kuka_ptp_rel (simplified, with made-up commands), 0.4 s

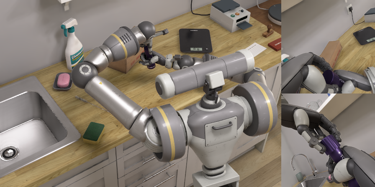R joints 83 35 -69 107 65 -6 75, 610 99 206, -18 97 -15, 92 22 32, 0, tips -2 48 92, 15 33 77, 5 32 62, -7 22 58, -14 24 65. L joints 135 39 -93 109 81 -75 77, 620 57 259, 1 -20 -98, -100 0 -1, 31, tips 13 -17 105, 20 -60 106, 6 -61 106, -8 -34 56, -18 -32 50. Torso joints 197. Camera -750 573 1335, 70 -24 -67, -34 -94 -1

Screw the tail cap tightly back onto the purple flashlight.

R: PTP_REL {A1 -0.04, A2 -0.01, A3 0.06, A4 0.02, A5 -0.04, A6 -0.05, A7 0.01}
L: PTP_REL {A1 -0.30, A2 0.28, A3 0.30, A4 -0.13, A5 0.44, A6 0.55, A7 -1.72}
L: GRIP(11.9)
L: SET_thumb({thumb_x 1.1, thumb_y -14.4, thumb_z -3.7})
L: SET_index({index_x -0.8, index_y 5.7, index_z -1.7})
L: SET_middle({middle_x -1.0, middle_y 6.8, middle_z -2.5})
L: SET_ring({ring_x 0.0, ring_y 0.0, ring_z -2.0})
L: SET_little({little_x -0.3, little_y -0.9, little_z -1.4})
